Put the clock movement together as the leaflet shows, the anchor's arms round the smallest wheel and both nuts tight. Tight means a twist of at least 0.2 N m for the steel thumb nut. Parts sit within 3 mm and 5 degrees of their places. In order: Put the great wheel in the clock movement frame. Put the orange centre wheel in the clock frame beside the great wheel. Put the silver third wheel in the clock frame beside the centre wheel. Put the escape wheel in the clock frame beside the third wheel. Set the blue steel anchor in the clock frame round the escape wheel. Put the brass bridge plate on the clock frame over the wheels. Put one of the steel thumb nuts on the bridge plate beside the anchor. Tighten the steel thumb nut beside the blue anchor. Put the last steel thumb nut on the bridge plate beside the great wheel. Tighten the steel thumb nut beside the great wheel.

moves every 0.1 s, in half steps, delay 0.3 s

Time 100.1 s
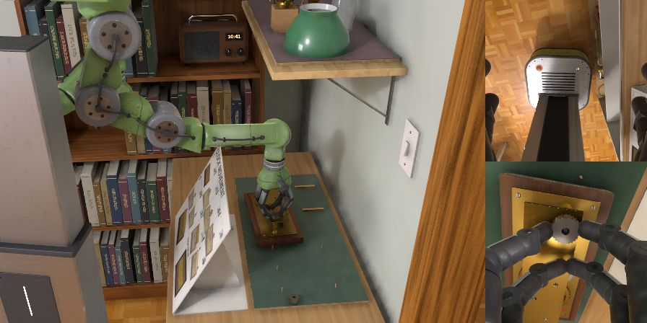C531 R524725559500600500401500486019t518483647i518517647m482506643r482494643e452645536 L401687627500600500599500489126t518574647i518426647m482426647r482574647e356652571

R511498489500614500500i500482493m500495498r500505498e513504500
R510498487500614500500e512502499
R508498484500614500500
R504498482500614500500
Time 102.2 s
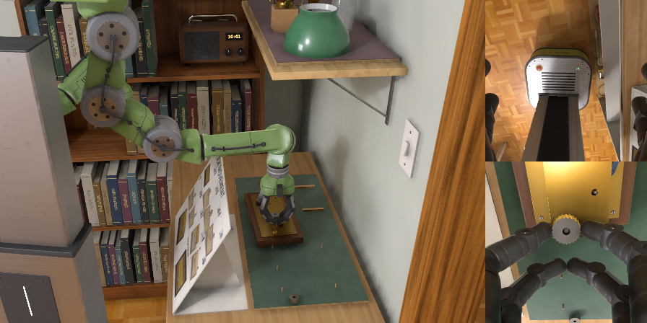C531 R525725550500600500599500511025t518480647i518521647m482509643r482491643e450653534 L401687627500600500599500489126t518574647i518426647m482426647r482574647e356653571

Ri500500499
R502498499500484500500m500504501r500496502
R504498499500458500500r500498501
R508498501500430500500
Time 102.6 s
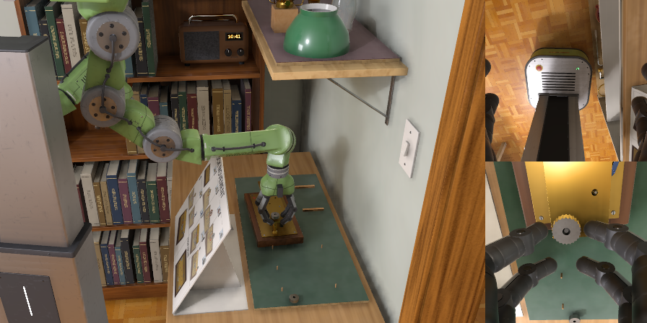C531 R525725550500600500599500511031t518477646i518524646m482520646r482480645e450653534 L401687627500600500599500489126t518574647i518426647m482426647r482574647e356653571

R511498504500406500500r500499500
R513496510502392499500
R510498513502386499500m500501500
R505498514500386500500e515486506
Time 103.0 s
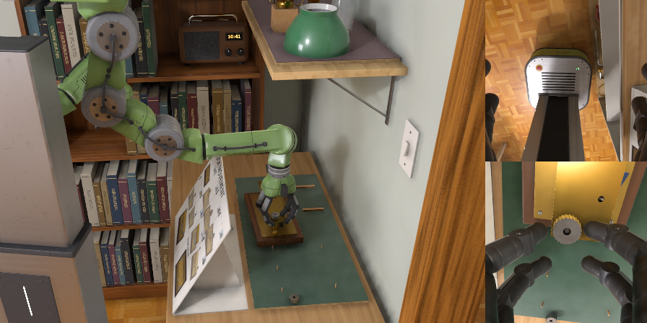C531 R526725551500600500589500546031t518477646i518523646m482522646r482478647e452652534 L401687627500600500599500489126t518574647i518426647m482426647r482574647e356653571

R504498515500386500500e513484507
R502496516500386500500e511484507
R497498515500388500500e505488506
R491498515500388500500e499490506
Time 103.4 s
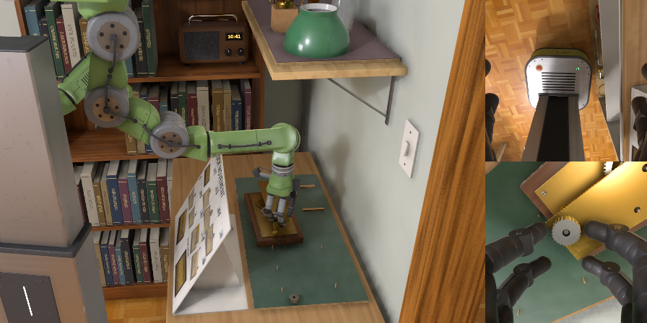C531 R529725554500600500525500597031t518477646i518523646m482523646r482477647e455649535 L401687627500600500599500489126t518574647i518426647m482426647r482574647e356652571

R488498514500386500500e495492504
R487498513502386499500e494490502
R483498508502388499500
R481498505500388500500
